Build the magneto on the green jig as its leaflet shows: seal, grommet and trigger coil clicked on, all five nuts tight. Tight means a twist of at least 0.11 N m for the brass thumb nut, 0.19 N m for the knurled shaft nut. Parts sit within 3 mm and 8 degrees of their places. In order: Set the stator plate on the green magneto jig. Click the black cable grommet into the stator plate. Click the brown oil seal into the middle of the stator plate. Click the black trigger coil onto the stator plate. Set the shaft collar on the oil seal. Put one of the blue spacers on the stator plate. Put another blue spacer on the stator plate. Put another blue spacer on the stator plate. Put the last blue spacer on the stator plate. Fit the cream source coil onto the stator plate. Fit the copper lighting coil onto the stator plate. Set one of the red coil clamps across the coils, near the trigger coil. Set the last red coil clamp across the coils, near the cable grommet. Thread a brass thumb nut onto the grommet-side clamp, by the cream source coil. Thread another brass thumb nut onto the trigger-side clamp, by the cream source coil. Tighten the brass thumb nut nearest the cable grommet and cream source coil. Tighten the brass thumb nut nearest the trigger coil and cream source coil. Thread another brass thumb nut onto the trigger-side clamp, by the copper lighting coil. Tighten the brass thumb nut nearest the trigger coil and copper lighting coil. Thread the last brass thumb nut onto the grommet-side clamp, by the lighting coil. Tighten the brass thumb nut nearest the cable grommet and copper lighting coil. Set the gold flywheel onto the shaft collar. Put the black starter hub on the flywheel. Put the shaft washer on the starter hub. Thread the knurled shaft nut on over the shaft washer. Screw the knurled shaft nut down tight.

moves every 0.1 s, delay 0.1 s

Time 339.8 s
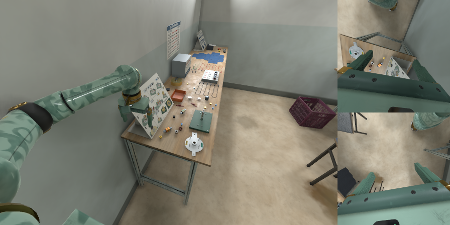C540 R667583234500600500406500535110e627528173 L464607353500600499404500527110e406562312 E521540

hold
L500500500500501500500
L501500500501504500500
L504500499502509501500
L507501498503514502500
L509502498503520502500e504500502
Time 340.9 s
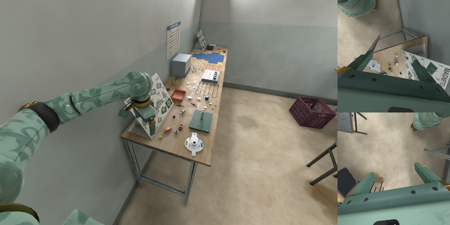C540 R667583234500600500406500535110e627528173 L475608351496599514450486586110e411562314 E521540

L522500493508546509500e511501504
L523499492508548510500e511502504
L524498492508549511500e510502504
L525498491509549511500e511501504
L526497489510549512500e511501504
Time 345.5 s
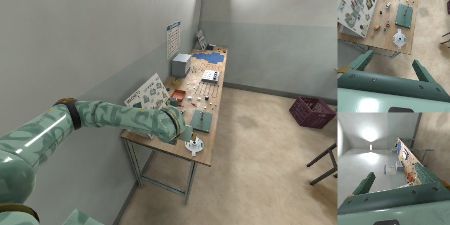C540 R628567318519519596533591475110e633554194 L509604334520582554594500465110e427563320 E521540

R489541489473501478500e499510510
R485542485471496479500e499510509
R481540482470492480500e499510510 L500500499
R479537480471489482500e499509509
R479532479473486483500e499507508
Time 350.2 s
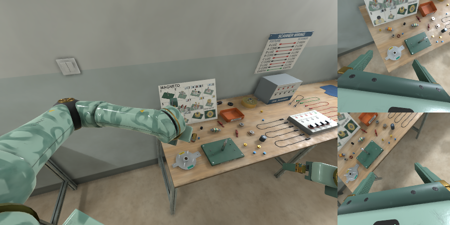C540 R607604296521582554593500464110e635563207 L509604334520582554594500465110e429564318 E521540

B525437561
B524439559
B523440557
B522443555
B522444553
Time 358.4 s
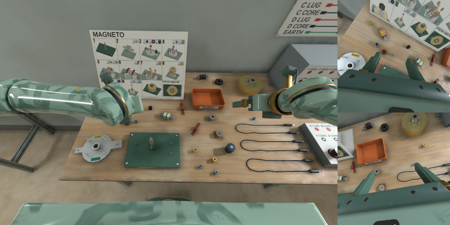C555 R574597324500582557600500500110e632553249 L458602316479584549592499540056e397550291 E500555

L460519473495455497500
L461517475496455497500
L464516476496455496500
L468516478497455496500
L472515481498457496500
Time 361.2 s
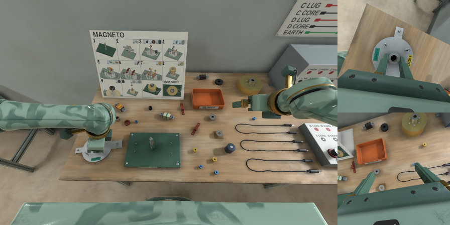C555 R574597324500582557600500500110e632553249 L426630295459591493483500599030e384553279 E500555

hold
L501482500500501500500
L504464500
L511457499500502500500
L519457499500503500500
L527460499499503500500
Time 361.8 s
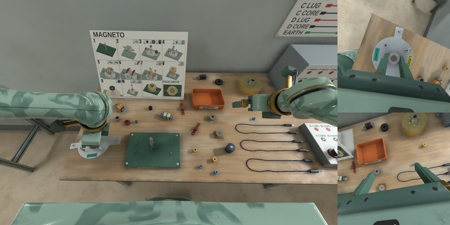C555 R574597324500582557600500500110e632553249 L431613294460591495486500599030e385543283 E500555

L533464499499503500500
L537469498500504500500
L541472498500504500500
L543476498500503500500e541481523
L545479498500503500500
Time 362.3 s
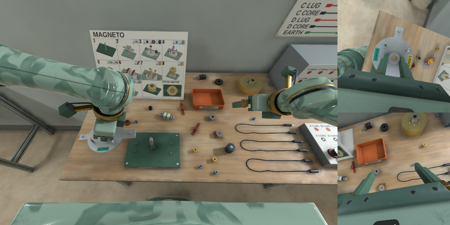C555 R574597324500582557600500500110e632554249 L452597294459591496492500600030e404529296 E500555

L546483498500503500500
L546486498500504500500
L547492498500504499500e546496511
L545499498500504499500
L535512498500503499500
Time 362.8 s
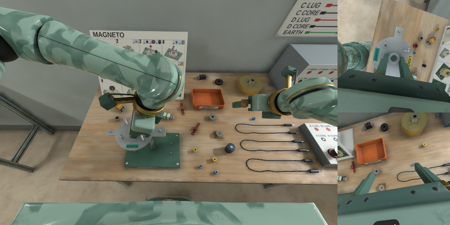C555 R574597324500582557600500500110e632553249 L477591293459591499499501600030e430524304 E500555

L522521499500503499500
L510516499
hold
hold
hold
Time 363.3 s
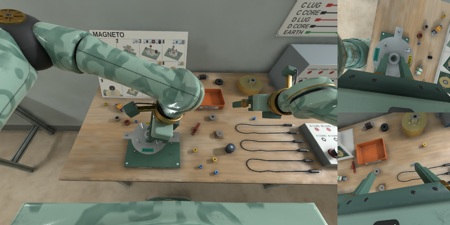C555 R574597324500582557600500500110e632553249 L483598293459591500501500600030e436529305 E500555

L500505501500499500500
L501512502
L501515501
L500515500e501517500
L500520499
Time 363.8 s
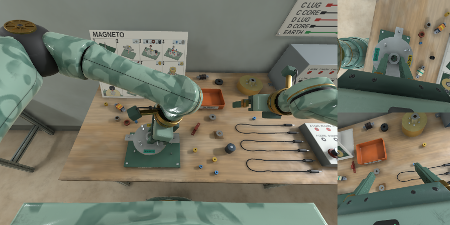C555 R574597324500582557600500500110e632553249 L484603293459591500501501600030e437533305 E500555

L500525499
L500526500
L500523499
L500513499
hold
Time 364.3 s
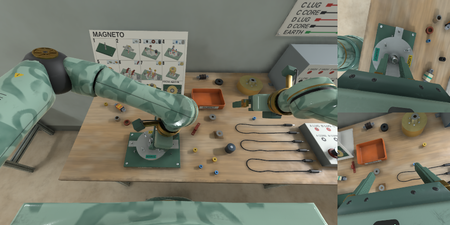C555 R574597324500582557600500500110e632553249 L483617293459591500501500600030e437545304 E500555

hold
L500499499500499500500
hold
hold
L500502500
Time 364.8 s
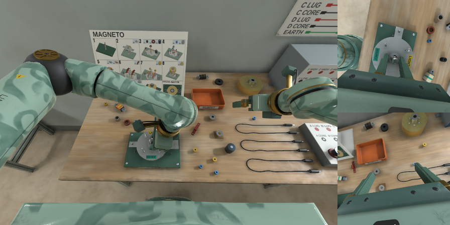C555 R574597324500582557600500500110e632553249 L483617293459591500500500600030e437545304 E500555

L500505499
L500507499
L500507500
L500504500
hold
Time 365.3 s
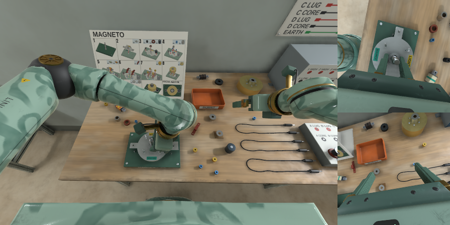C555 R574597324500582557600500500110e632553249 L483620293459591499500501600030e437548304 E500555

hold
L500505500e499508498
L500511500
L500510500
L500507500
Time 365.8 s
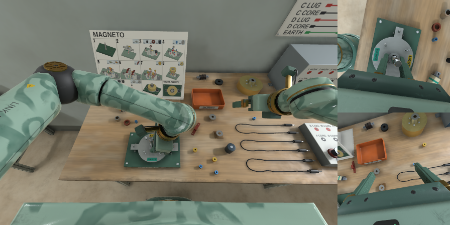C555 R574597324500582557600500500110e632553249 L484624293459591499500501600030e437552303 E500555

L499506500
L499505500
L500503500
hold
L500502500500500500500
hold
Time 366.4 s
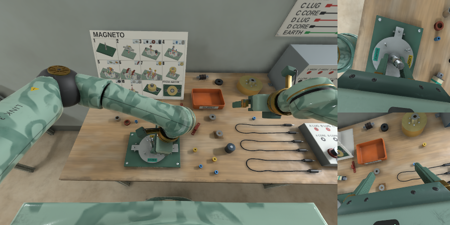C555 R574597324500582557600500500110e632553249 L483626293459591500500500600030e438554302 E500555

L500503500500500500513
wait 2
L500501500
L500499500
L500485500
L500469499
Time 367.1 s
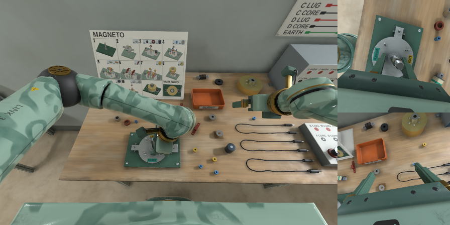C555 R574597324500582557600500500110e632553249 L483625293459591500500500600043e437551303 E500555

L500462499
L499460499500501500500e498469504
L499459501500505500500e498471502
L498462506500510500492
L497475519500519500500
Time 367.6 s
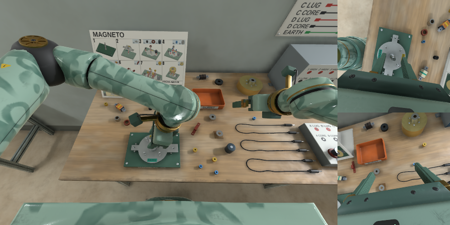C555 R574597324500582557600500500110e632553249 L483604294460592503506499600043e436534305 E500555

L496490531499529499500
L494504539499535499500
L493512542500538499500e473544493
L493516544500537499500e472555487
L493519546500536499500
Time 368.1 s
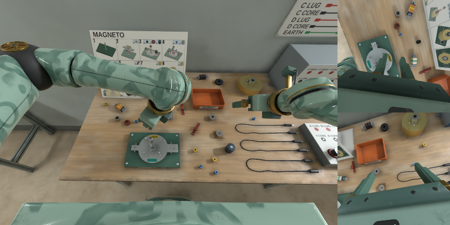C555 R574597324500582557600500500110e632553249 L481603313470593522562501579035e423551301 E500555

L492521545501535499500
L491523544501536499500
L491524540500536500500
L493524535500534500500
L496526529501527499500
